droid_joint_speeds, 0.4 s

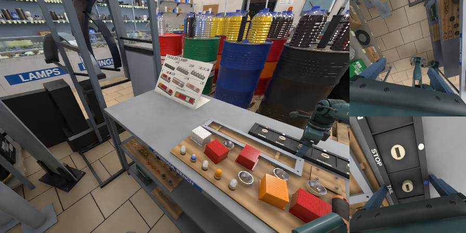R joints 97 80 -120 54 -75 72 -59, 365 -687 15, -1 -1 -100, 51 -86 0, 110. L joints 142 61 -113 92 116 -112 32, 401 361 356, 0 -1 -100, 0 -100 1, 110. Torso joints 297. Base. Head -16 35. Camera 114 -24 482, 79 -23 -57, -28 -96 0

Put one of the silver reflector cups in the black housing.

[0.24, 0.09, 0.11, 0.11, -0.23, 0.27, 0.07, 0.00, 0.00, 0.00, 0.00, 0.00, 0.00, 0.00, 0.00, 0.00, 0.000, 0.000, 0.000, 0.000, 0.00, 0.00]
